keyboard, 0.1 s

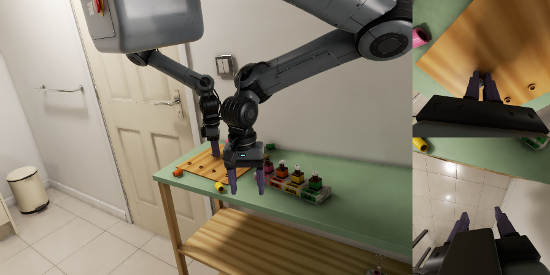R 48 415 677, 0 100 0, 97 0 -26, 60. L -32 510 1142, 1 100 0, -5 0 -100, 14. Base. Camera 538, -5 36 93, 99 14 0

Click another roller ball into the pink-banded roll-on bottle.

L> d6 r3 s8 l3 x14
